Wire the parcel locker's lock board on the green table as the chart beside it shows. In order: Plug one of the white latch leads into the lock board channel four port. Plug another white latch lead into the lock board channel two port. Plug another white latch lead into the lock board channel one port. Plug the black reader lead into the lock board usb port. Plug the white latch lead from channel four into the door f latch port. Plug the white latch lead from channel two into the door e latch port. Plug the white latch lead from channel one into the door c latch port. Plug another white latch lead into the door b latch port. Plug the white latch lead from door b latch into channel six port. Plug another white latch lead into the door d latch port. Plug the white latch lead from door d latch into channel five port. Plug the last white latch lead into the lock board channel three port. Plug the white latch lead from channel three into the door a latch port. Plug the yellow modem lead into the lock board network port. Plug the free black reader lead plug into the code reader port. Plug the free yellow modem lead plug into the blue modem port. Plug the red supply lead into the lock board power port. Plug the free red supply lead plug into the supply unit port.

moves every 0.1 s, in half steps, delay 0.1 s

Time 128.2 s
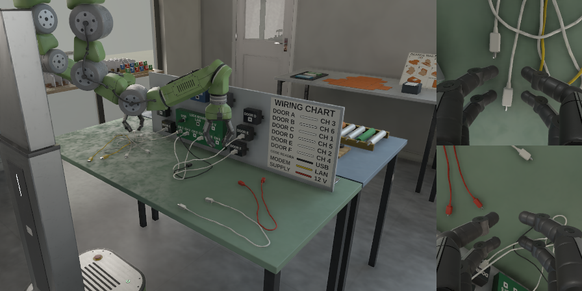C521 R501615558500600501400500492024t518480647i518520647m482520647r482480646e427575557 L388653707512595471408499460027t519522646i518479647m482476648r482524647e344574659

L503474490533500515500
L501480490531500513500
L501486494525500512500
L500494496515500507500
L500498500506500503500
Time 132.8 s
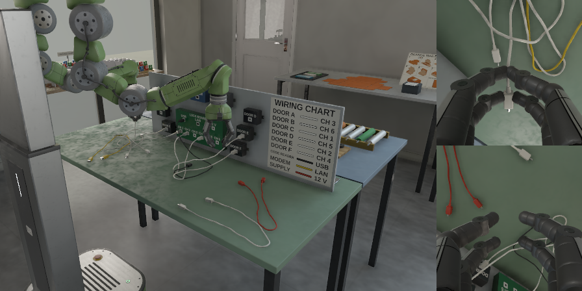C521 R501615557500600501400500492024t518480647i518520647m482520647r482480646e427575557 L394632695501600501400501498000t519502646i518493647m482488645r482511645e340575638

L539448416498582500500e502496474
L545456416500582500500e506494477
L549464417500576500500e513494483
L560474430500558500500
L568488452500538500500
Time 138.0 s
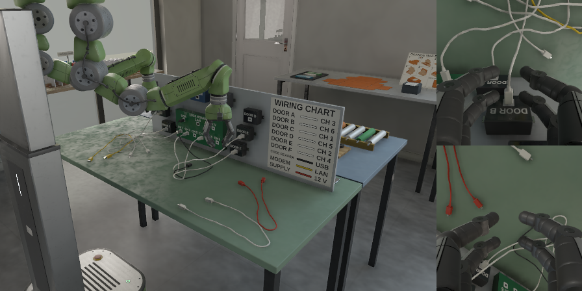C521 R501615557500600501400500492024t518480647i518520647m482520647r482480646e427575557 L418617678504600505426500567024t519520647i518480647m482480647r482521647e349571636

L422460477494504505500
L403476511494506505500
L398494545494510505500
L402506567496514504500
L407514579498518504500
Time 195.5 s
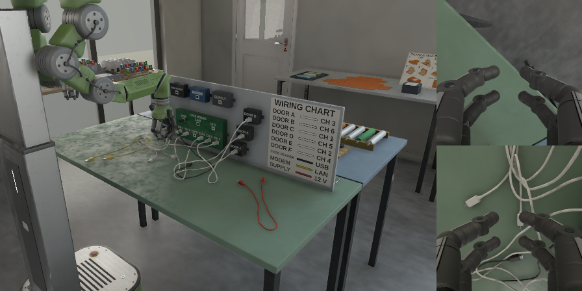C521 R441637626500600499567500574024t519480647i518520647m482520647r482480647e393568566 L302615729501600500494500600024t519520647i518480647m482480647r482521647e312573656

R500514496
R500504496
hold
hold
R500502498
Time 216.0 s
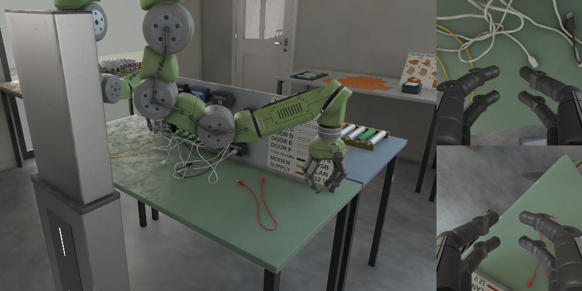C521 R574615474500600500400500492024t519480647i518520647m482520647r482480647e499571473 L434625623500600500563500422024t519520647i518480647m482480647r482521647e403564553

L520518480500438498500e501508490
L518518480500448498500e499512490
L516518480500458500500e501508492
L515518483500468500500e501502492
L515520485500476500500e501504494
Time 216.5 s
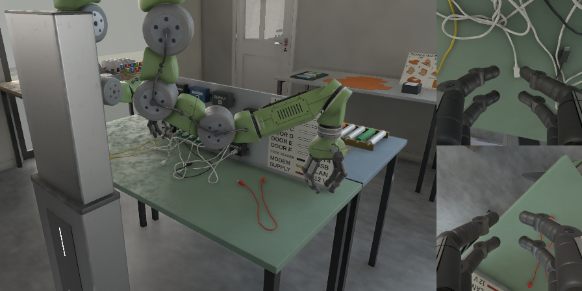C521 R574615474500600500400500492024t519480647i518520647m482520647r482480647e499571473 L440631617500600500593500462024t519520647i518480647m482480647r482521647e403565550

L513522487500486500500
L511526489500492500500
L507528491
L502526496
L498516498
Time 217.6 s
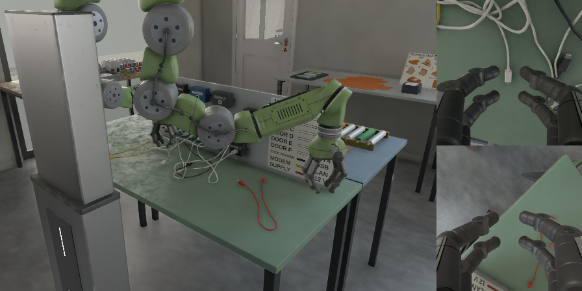C521 R574615474500600500400500492024t519480647i518520647m482520647r482480647e499571473 L442640615500600499595500469024t519520647i518480647m482480647r482521647e404568550

L496540500
L496554500502498498500
L496560498
L496556498
L498548500
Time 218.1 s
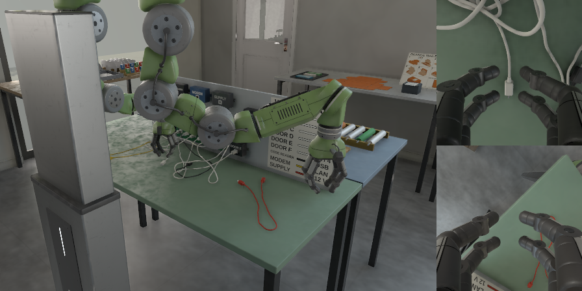C521 R574615474500600500400500492024t519480647i518520647m482520647r482480647e499571473 L442653615500600500595500470024t519520647i518480647m482480647r482521647e404572550

L498534500
L498522498
L498510498
hold
hold
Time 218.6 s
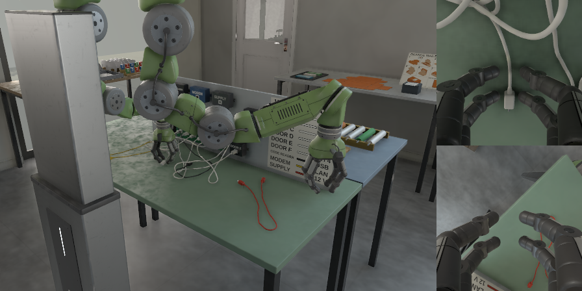C521 R574615474500600500400500492024t519480647i518520647m482520647r482480647e499571473 L442658615501600500595500470024t519520647i518480646m482480646r482520646e404574551

hold
Lt500497500i500502500m500502500r500497500
Lt500495500i500505500m500504500r500495500
Lt500495500
Lt500495500i500505500m500504500r500495500
Lt500495500i500505500m500504500r500495500
Lt500495500i500505500m500504500
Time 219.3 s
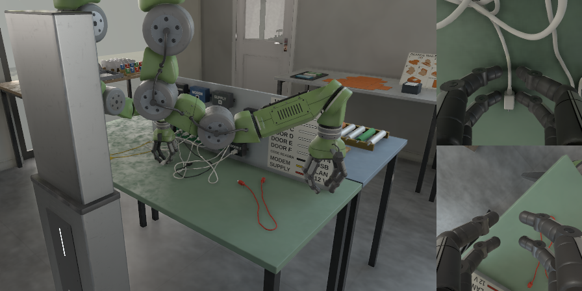C521 R574615474500600500400500492024t519480647i518520647m482520647r482480647e499571473 L442658616501600500595499470013t519514647i518485646m482484646r482515646e404574551

Lt500495500i500505500m500504500r500496500
Lt500495500i500505500m500499500r500501500
Lt500495500i500505500m500499500
Lt500495500i500505500
Lt500494500i500506500
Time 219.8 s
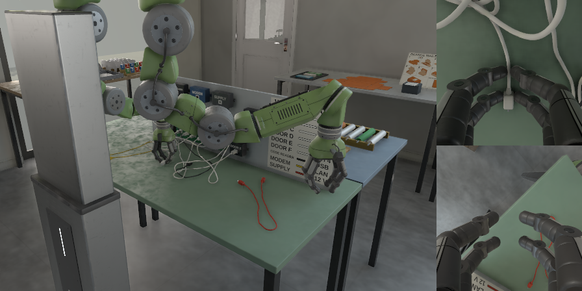C521 R574615474500600500400500492024t519480647i518520647m482520647r482480647e499571473 L442658616501600500595499470002t519508647i518490647m482485646r482514647e404574551

Lt500493499
Lt500491496i500511495m500509497r500491497
Lt500478487i500530482m500528486r500472486
Lt500467477i500545466m500542473r500458472
Lt500464473i500548460m500544467r500455466
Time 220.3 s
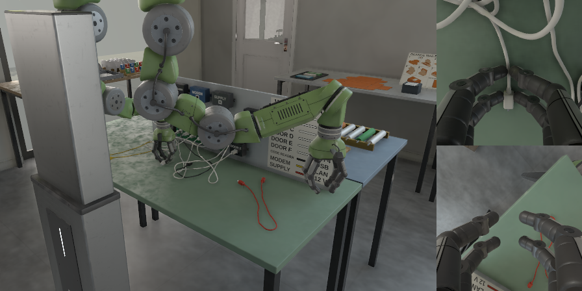C521 R574615474500600500400500492024t519480647i518520647m482520647r482480647e499571473 L442658616501600501595499470000t518506648i518490648m482487646r482512646e404574551

L498502498t500465474i500548461m500544468r500456467
L498490498t501468477i500544464
L498478498
L498460500
L496446502500502500500
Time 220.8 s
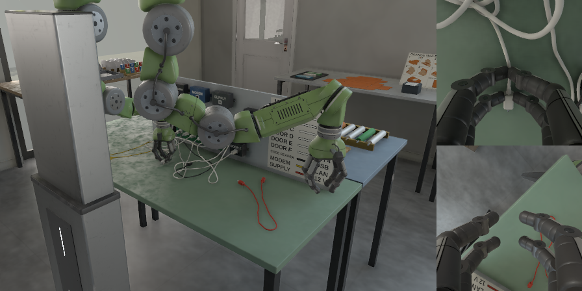C521 R574615474500600500400500492024t519480647i518520647m482520647r482480647e499571473 L442655615501600500595499470000t518503646i518494646m482488645r482511645e404573550

L497440506500508502500
L495442510500516502500
L491446517498528500500
L488446523498538500500
L487448529500550500500
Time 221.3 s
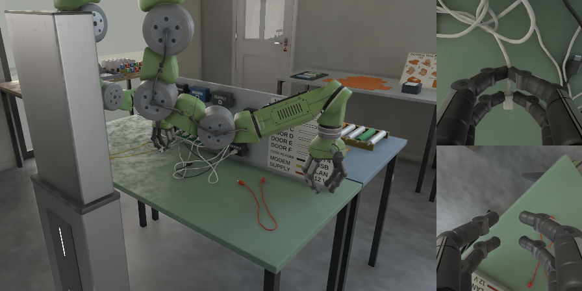C521 R574615474500600500400500492024t519480647i518520647m482520647r482480647e499571473 L441641618500600500590500457000t518503646i518494646m482488645r482511645e404568551

L485452533500560500500
L483458534500572500500
L481462536500584500500
L477468536500592500500
L475470536500596502500t500468476
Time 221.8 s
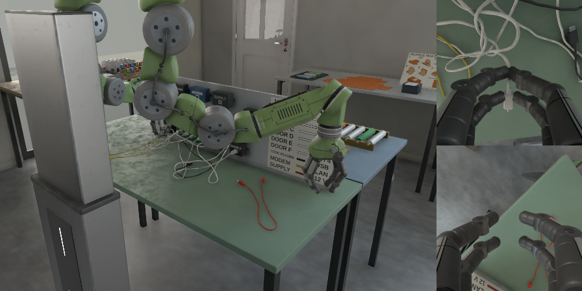C521 R574615474500600500400500492024t519480647i518520647m482520647r482480647e499571473 L437630627500600500548500412000t518503646i518494646m482488645r482511645e405566557

L471472537500598502500
L471474535500600500500
L467474535500600500500
L465474535500600500500
L461474538500600500500
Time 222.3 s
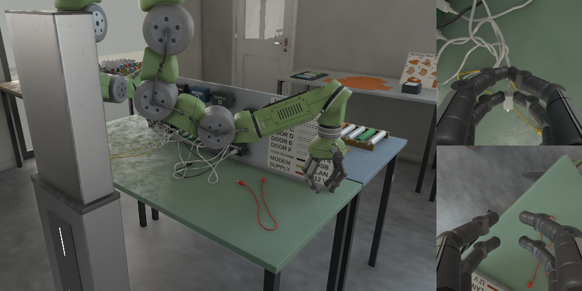C521 R574615474500600500400500492024t519480647i518520647m482520647r482480647e499571473 L430623636500600500464500407000t518503646i518494646m482488645r482511645e405566564

L459476540500602500500
L458476542500600500500
L456474544500600500500
L454474546502600500500
L454474546502598500500
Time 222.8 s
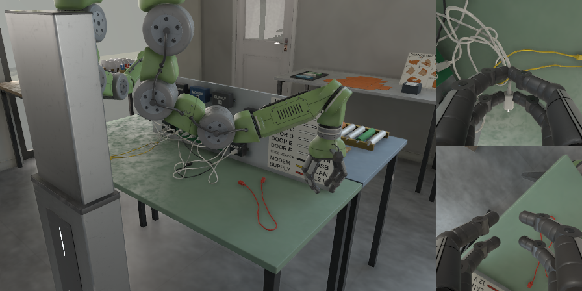C521 R574615474500600500400500492024t519480647i518520647m482520647r482480647e499571473 L420617647500600500405500470000t518503646i518494646m482488645r482511645e404566574

L454474550500592502500
L456472552500584502500
L461474554500574500500
L465474555502564500500
L469474557502550500500
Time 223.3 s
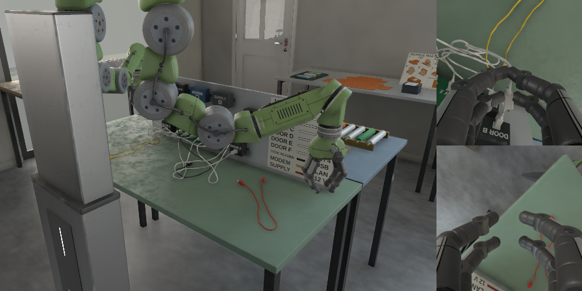C521 R574615474500600500400500492024t519480647i518520647m482520647r482480647e499571473 L410611659500600499407500537000t518503646i518494646m482488645r482511645e402563584

L473474559502538500500
L483478558502526500500
L497482556504518500500
L517488555
L532494549
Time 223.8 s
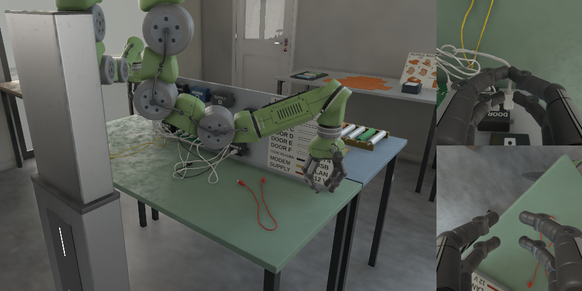C521 R574615474500600500400500492024t519480647i518520647m482520647r482480647e499571473 L405606675501600500424501565000t518503646i518494646m482488645r482511645e400555599

L533496535
L524496524
hold
L502498502502500498500
L498500496502500498500
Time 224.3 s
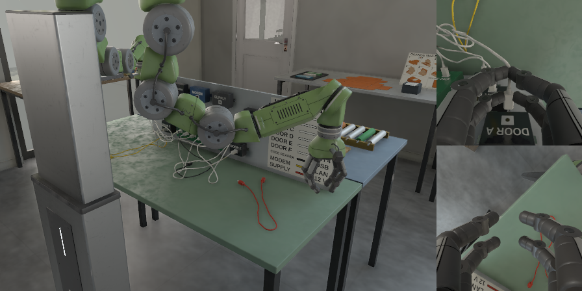C521 R574615474500600500400500492024t519480647i518520647m482520647r482480647e499571473 L411605684500600501424500565000t518503646i518494646m482488645r482511645e403549607

hold
hold
hold
hold
L502496498
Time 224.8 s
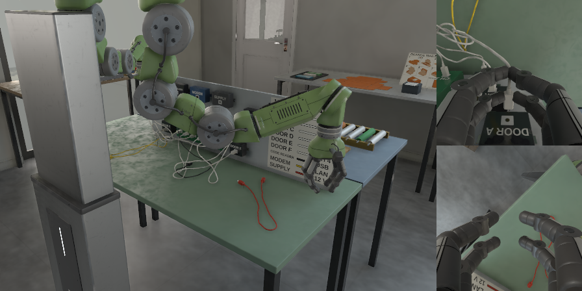C521 R574615474500600500400500492024t519480647i518520647m482520647r482480647e499571473 L411606684501600501424500565000t518503646i518494646m482488645r482511645e403549606

hold
hold
hold
L502496500
L506492503502498500500
L508492505
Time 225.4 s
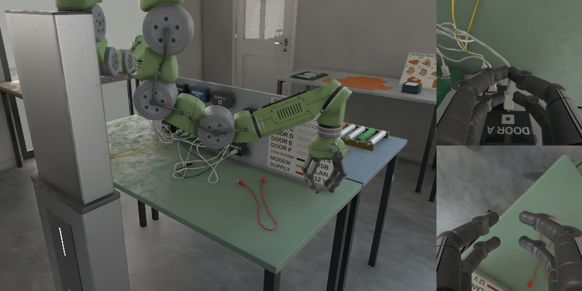C521 R574615474500600500400500492024t519480647i518520647m482520647r482480647e499571473 L412605684501600501424500565000t518503646i518494646m482488645r482511645e403549606

L507496505
L505498506
L505498506
L504496504
L506496503502500498500
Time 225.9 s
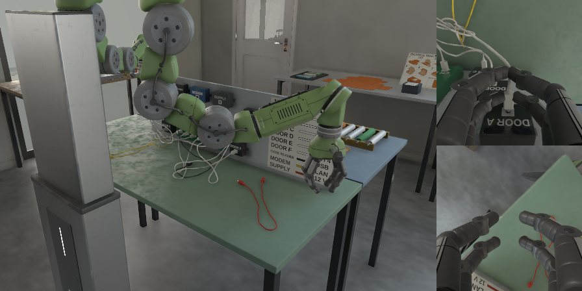C521 R574615474500600500400500492024t519480647i518520647m482520647r482480647e499571473 L414605686501600502424500565000t518503646i518494646m482488645r482511645e404547608

L507496505
L507496505504500498500
L507496505504500498500
L509498507504500496500
L509498509504500496500
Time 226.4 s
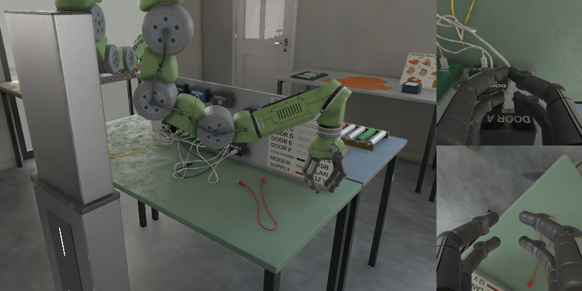C521 R574615474500600500400500492024t519480647i518520647m482520647r482480647e499571473 L414604687503600504424500565000t518503646i518494646m482488645r482511645e404547609

L509498509504500498500
L509496507504500498500
L511494509506500495500r500457468
hold
hold
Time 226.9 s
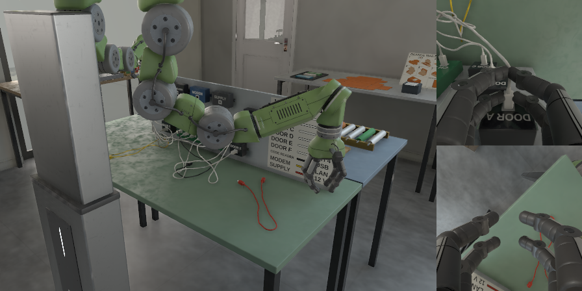C521 R573615474500600500400500492024t519480647i518520647m482520647r482480647e499571473 L415605688504600505424500565000t518503646i518494646m482488645r482511645e404547608

hold
L506496503
L500496498
L497496494
L497496494
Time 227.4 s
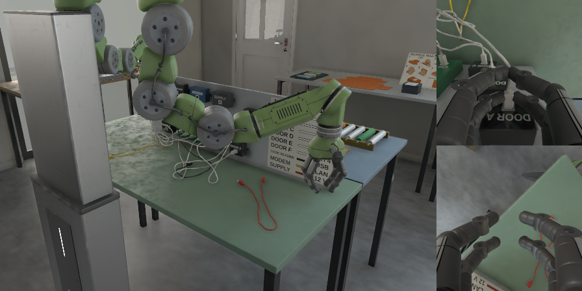C521 R574615474500600500400500492024t519480647i518520647m482520647r482480647e499571473 L415605688505600506424500565000t518503646i518494646m482488645r482511645e404549607

L497496494
hold
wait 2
L500496496t500468477i500544464m500543469
Lt500478485i500533476m500533479r500466479
L500496496t500499496i500509493m500511494r500489494
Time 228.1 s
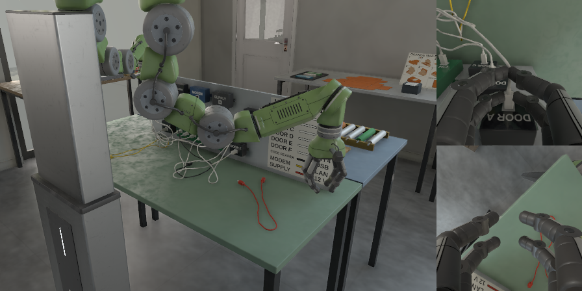C521 R574615474500600500400500492024t519480647i518520647m482520647r482480647e499571473 L415605688505600507424500565000t518503646i518494646m482488645r482511645e404549607

Lt500515500i500489500m500494501r500506501
L500494496t500517501i500485501m500491501r500509501
L498492496t500517502i500484502m500491502r500509501
L495488492t500508501i500490501
L491482487498500502500t500501500i500497500m500498500r500502500
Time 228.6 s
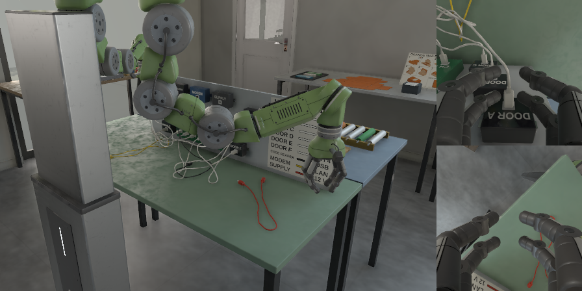C521 R574615474500600500400500492024t519480647i518520647m482520647r482480647e499571473 L415604687505600507424500565025t518521647i518480646m482480647r482520647e403549607

L482470476496500502500i500501500r500499500
L469462463494500503500t500498500m500501500
L457468448494498505500
L452478438494494505500
L454496432494484505500
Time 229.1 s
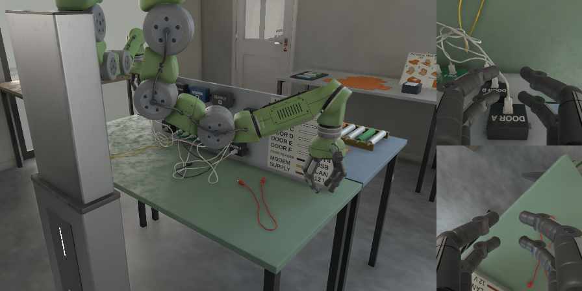C521 R574615474500600500400500492024t519480647i518520647m482520647r482480647e499571473 L406597677502600503423499564025t518520647i518480647m482480647r482520647e400551600

L460510431494472503500
L468524431494456503500
L472530432494440501500
L478536434496422500500
L482536435498410500500
